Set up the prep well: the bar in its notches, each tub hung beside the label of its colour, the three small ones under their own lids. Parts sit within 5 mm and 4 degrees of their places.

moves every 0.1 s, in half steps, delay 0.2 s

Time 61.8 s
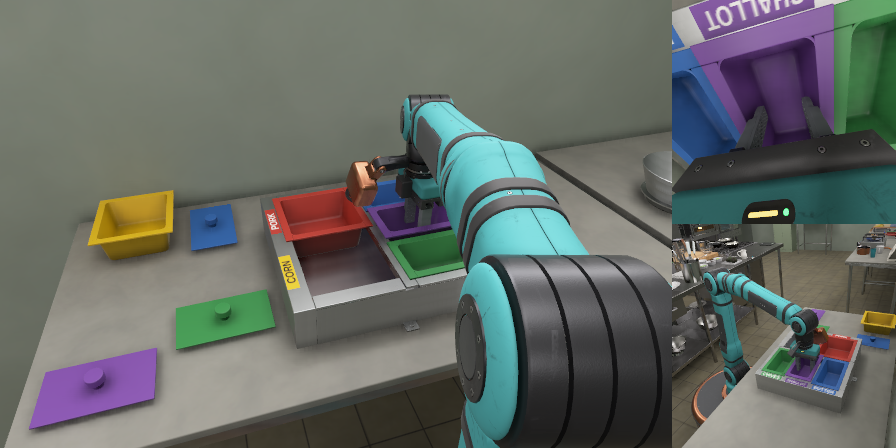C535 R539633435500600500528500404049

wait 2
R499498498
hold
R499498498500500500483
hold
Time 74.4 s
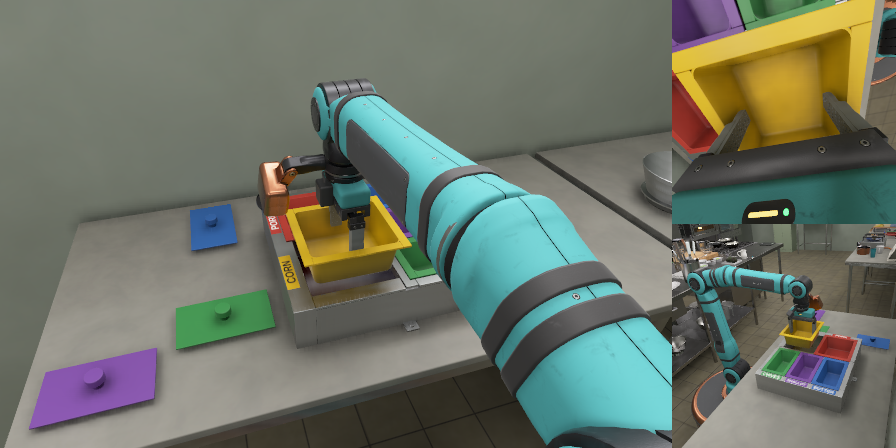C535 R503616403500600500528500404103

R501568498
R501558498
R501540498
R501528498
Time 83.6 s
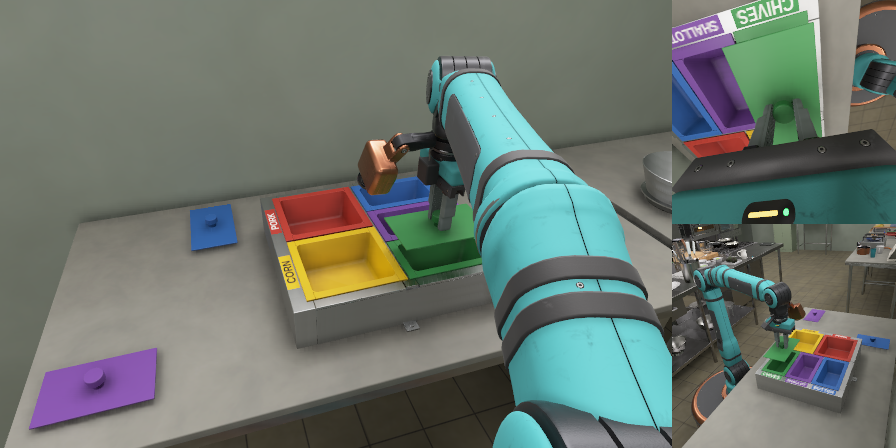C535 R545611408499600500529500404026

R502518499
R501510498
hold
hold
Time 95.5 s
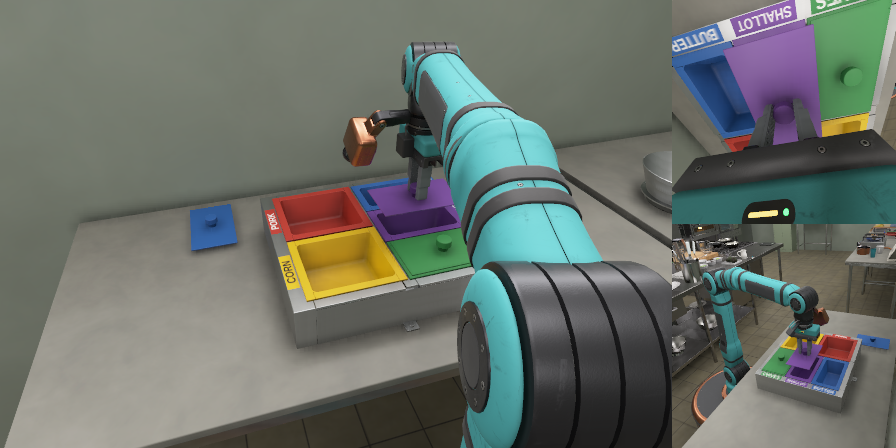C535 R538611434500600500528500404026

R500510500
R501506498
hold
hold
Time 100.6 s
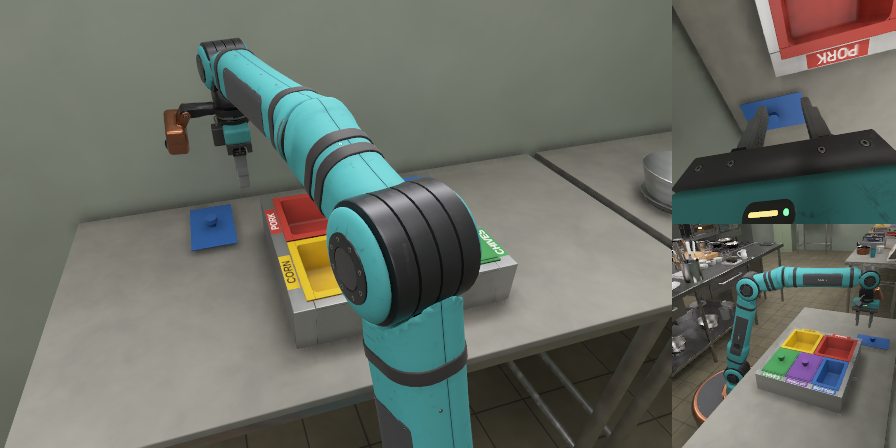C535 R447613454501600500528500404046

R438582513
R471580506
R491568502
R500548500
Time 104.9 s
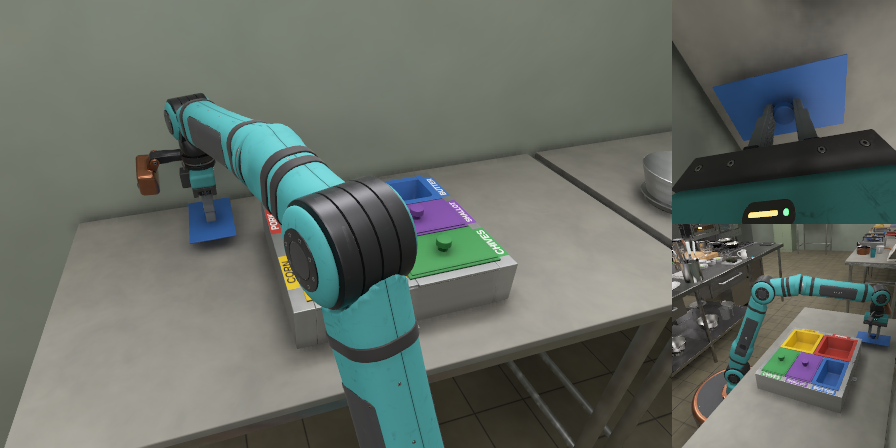C535 R427637459500600500528500404026

R523366499500510500500
R544388498500518500500
R575424500500530500500
R601454500500542500500
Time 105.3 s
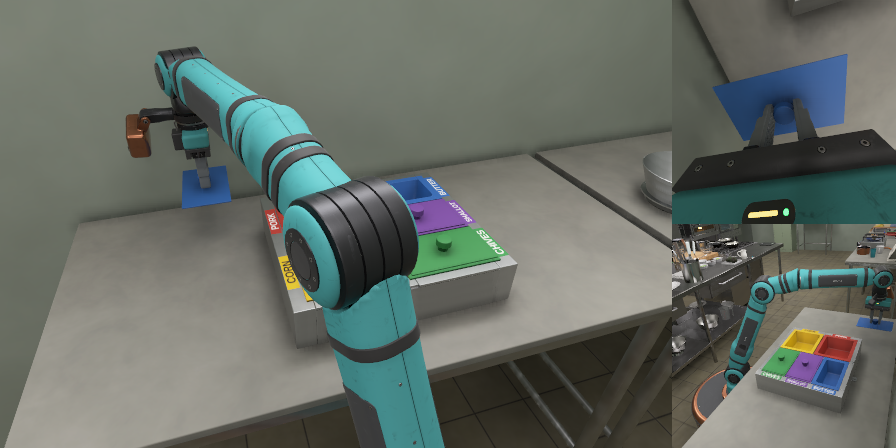C535 R428618459500600500527500404026

R628478501500554500500
R647488499500562500500
R658494501500566500500
R662496500500568498500
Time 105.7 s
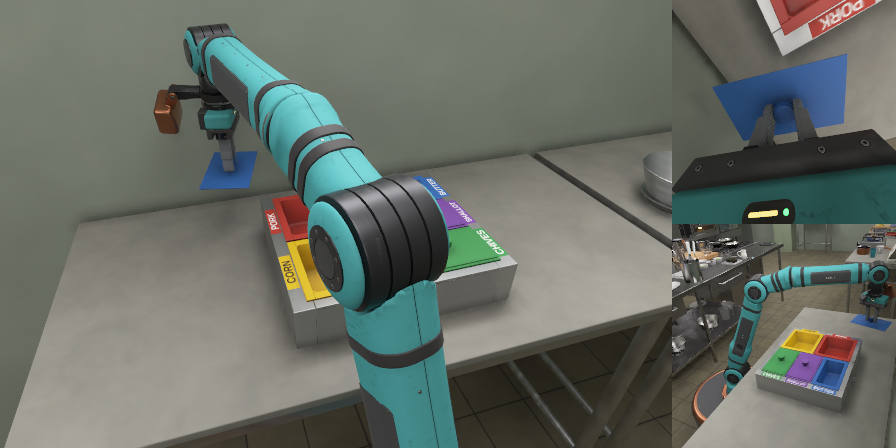C535 R446608459499600500500500400026

R664498501502570498500
R663498501501570498500
R665498501501570497500
R663498500500570500500
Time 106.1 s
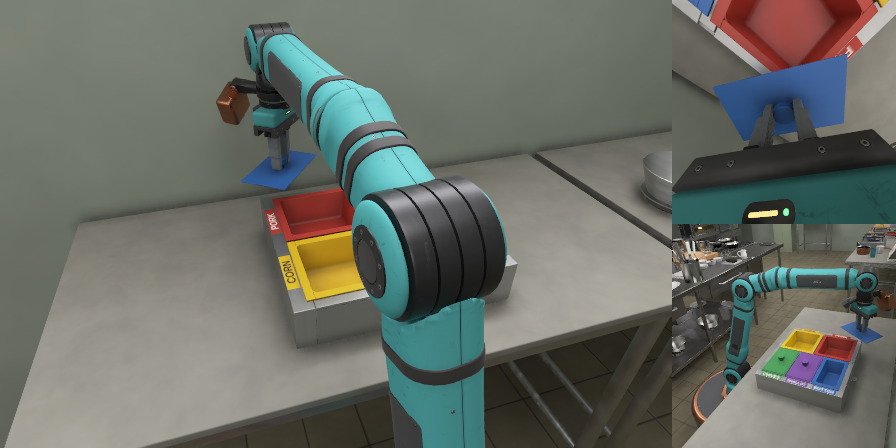C535 R473608460499600500461499408026

R664498501500568500500
R662498499502568499500
R657498501500566497500
R646500500500562497500
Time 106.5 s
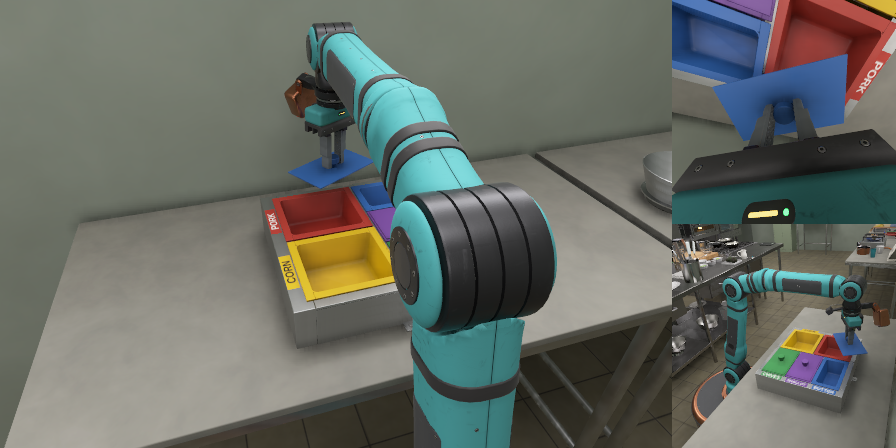C535 R501608460499600500427499432026

R625506501499554497500
R601512499501544498500
R569522499501530498500
R543532499501518498500
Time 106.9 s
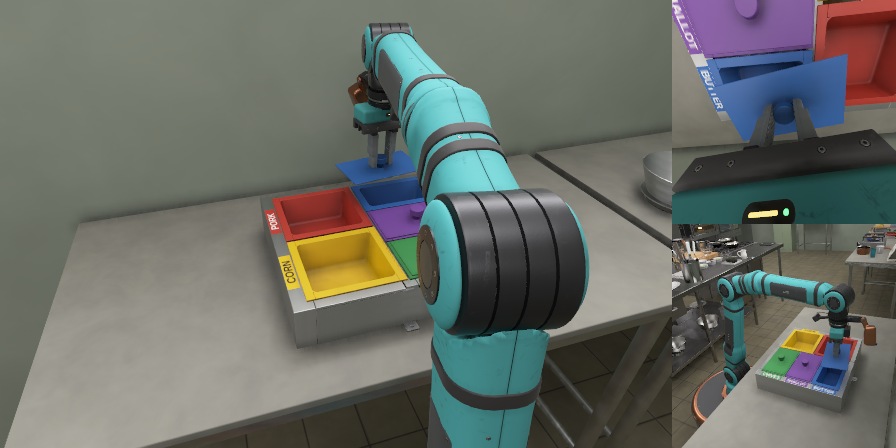C535 R525608461499600500408499461026

R522532499
R507526498
R501516498
R499510498
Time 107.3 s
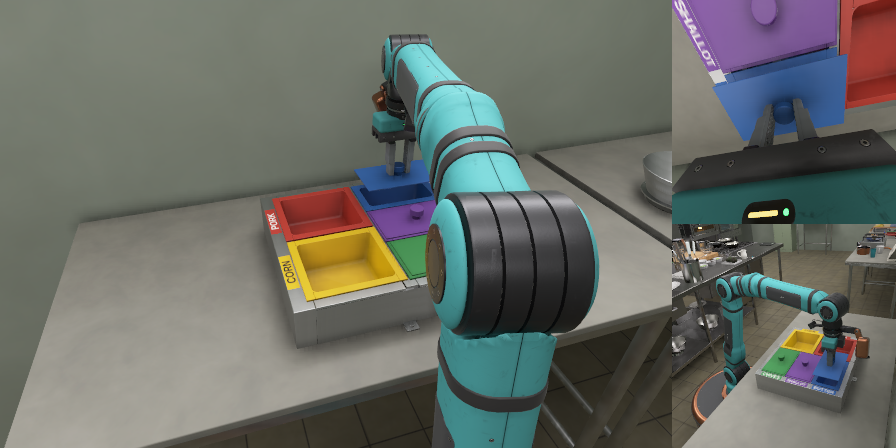C535 R532613461500600500404499472026

R499504498
hold
hold
hold
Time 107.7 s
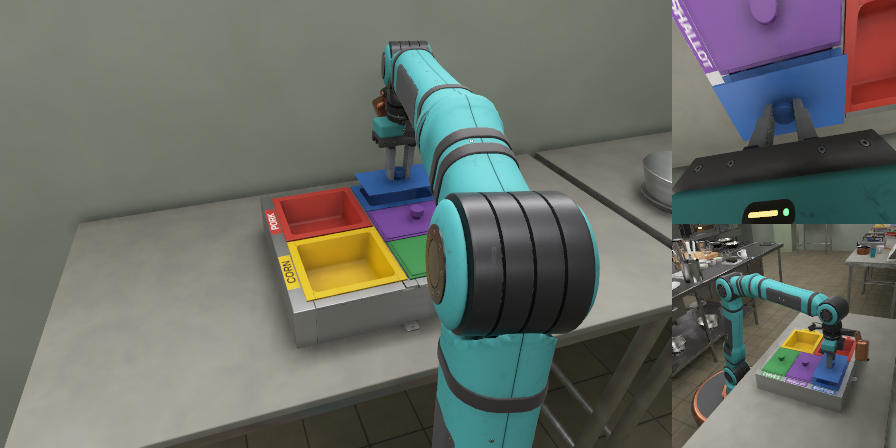C535 R532616461500600500404500472026

hold
hold
R497498497
R495498496
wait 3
R499508498
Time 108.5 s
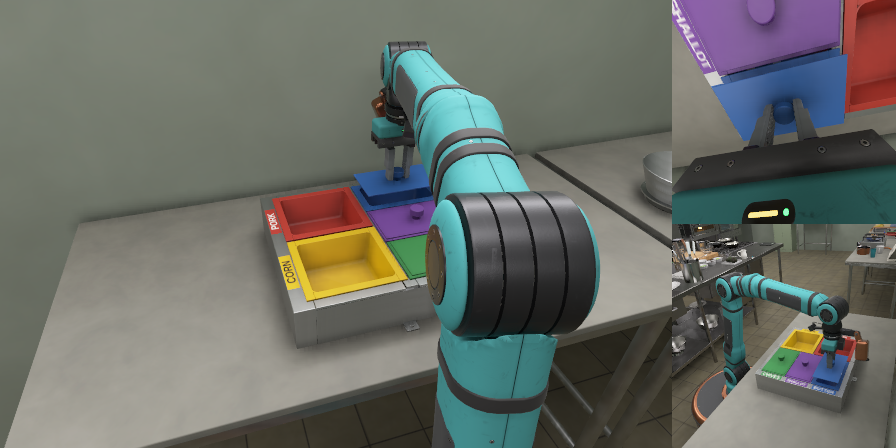C535 R532616460500600500404500472026

R497520497
R497528497
R497530497
R499524498
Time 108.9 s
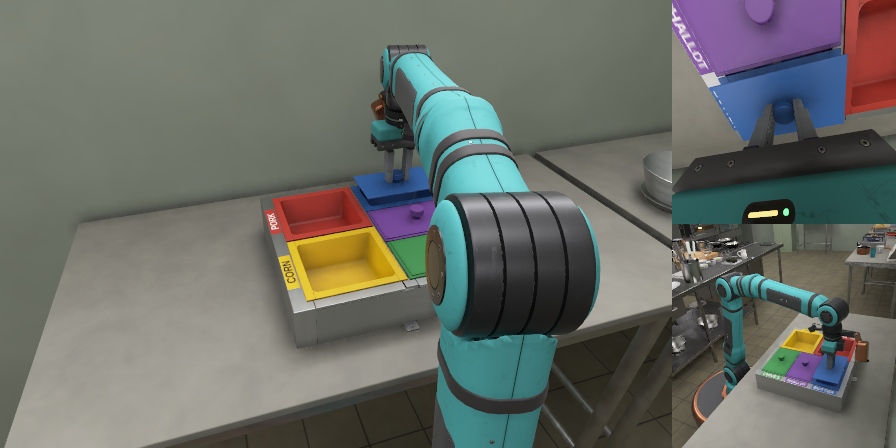C535 R532618460500600500404500472026

R498518499
R499512498
R499508498
hold
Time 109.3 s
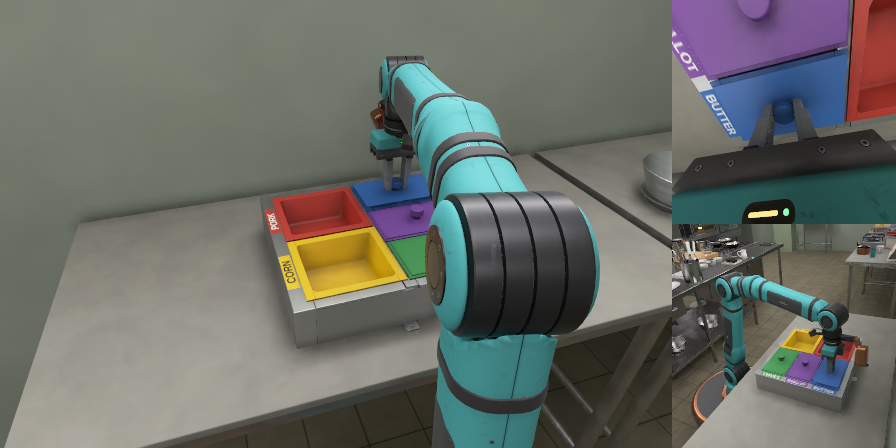C535 R531623461500600500404500472026

hold
hold
R499500498500502500520
hold
hold
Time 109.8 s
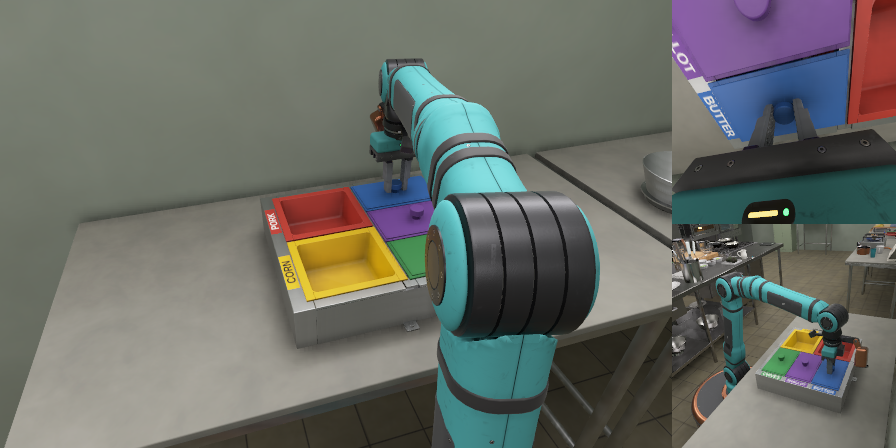C535 R531624460500600500404500472026

hold
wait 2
R501484498
R501470498
R499446498
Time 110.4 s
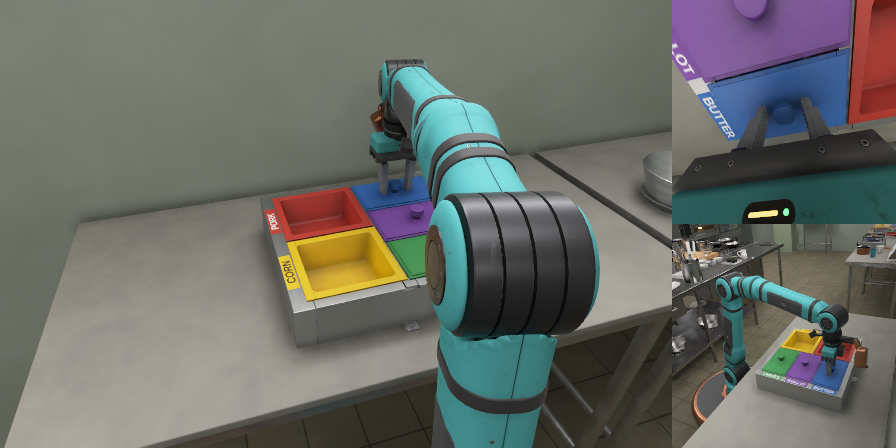C535 R531624460500600500404500473046

R499426498
R499416498
R499418498500500500540
R499432498500500500540
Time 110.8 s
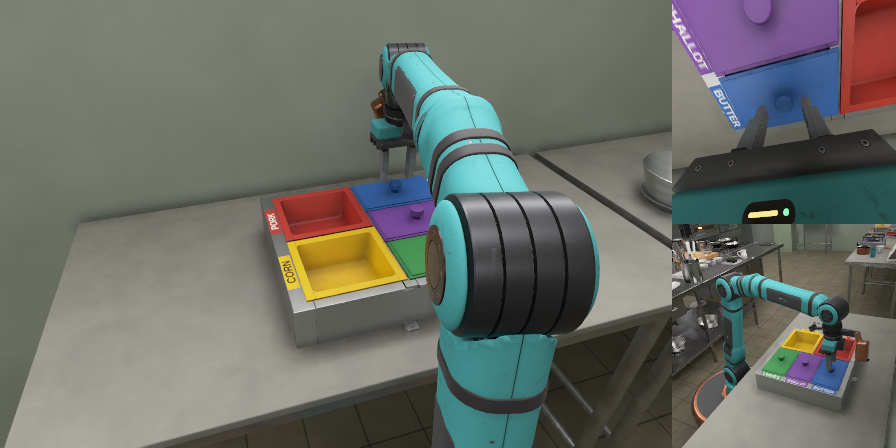C535 R531617460500600500404500472046

R499446498500500500540
R501462498500500500540
R501474496
R501482498
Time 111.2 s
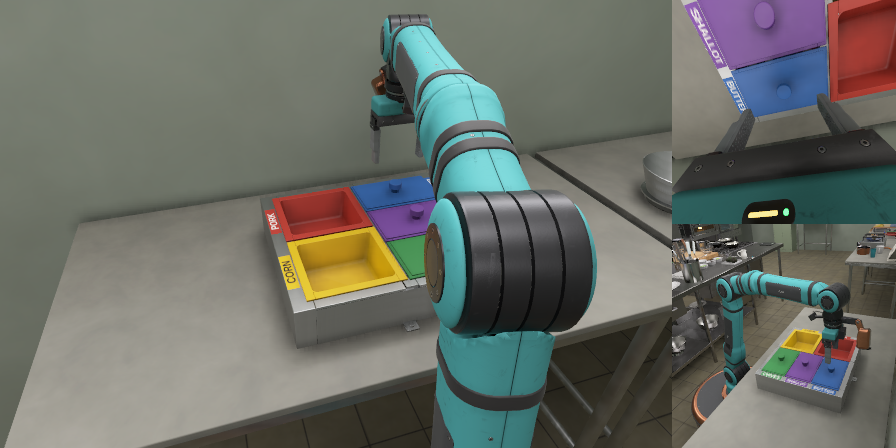C535 R531604460500600500404500472098

R499488498
R499492498
hold
hold
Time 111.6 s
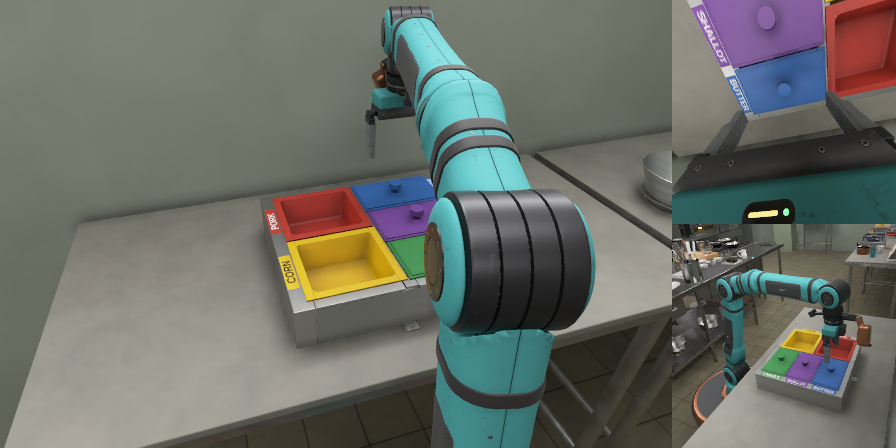C535 R531601461500600500404500473110

hold
hold
hold
hold
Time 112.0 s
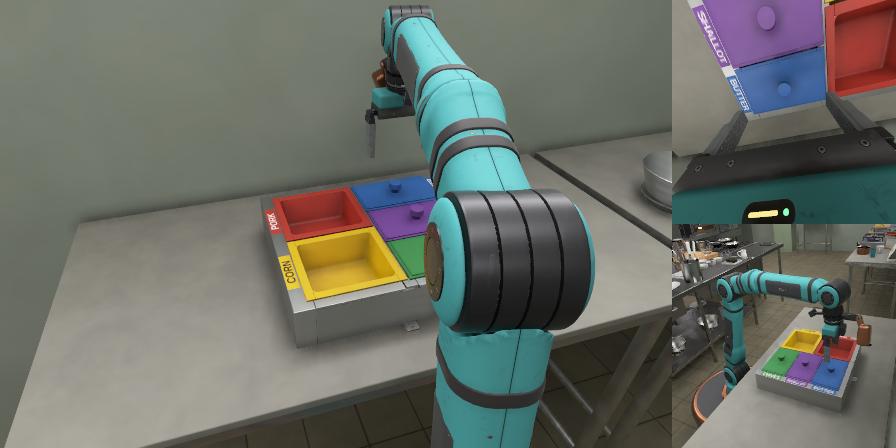C535 R531601461500600500404500472110

hold
hold
hold
hold
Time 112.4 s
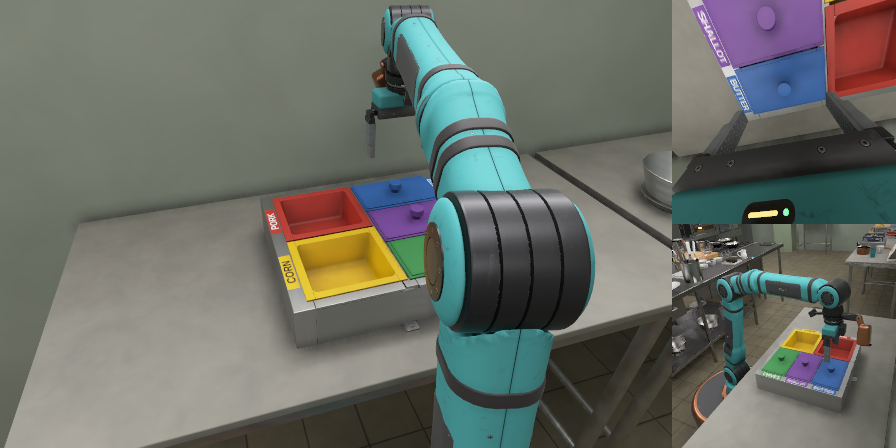C535 R531601461500600500404500472110

done
